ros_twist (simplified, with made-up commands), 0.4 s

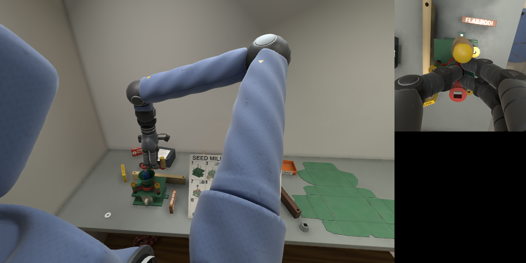R 625 85 229, 1 0 -100, -99 -14 -1, 0, tips 0 -8 173, 15 10 176, -15 10 175. Base. Camera 10 -239 798, 84 16 -51, 19 -98 -1

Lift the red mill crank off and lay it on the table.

twist: {linear: {x: -0.009, y: 0.021, z: 0.007}, angular: {x: 0.01, y: 0.00, z: 0.02}}
gripper: {position: 0.000}
thumb: {thumb_x: 0.000, thumb_y: 0.000, thumb_z: 0.000}
index: {index_x: 0.000, index_y: 0.000, index_z: 0.000}
middle: {middle_x: 0.000, middle_y: 0.000, middle_z: 0.000}
cmd_vel: {linear: {x: 0.000, y: 0.000}, angular: {z: 0.000}}
